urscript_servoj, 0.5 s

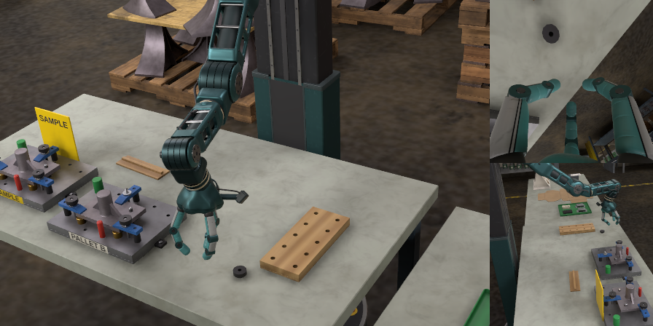R joints -17 43 47 8 -113 12, 571 165 100, 27 8 -96, 96 9 28, 42, tips 0 -29 152, 26 15 152, -26 15 152. Torso joints 820. Base. Camera 1514 1020 1080, -68 -51 -52, -56 82 -8
servoj([-0.2998, 0.7467, 0.8184, 0.1317, -1.9652, 0.2073])
rq_move(182)
set_thumb([0.000, -0.029, 0.152])
set_index([0.026, 0.015, 0.152])
set_middle([-0.026, 0.015, 0.152])
set_torso([0.820])
set_base([0.000, 0.000, 0.0000])

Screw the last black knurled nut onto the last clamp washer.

servoj([-0.4136, 0.6583, 0.9767, -0.3588, -1.9719, -0.5731])
set_index([0.025, 0.015, 0.153])
set_middle([-0.026, 0.015, 0.153])
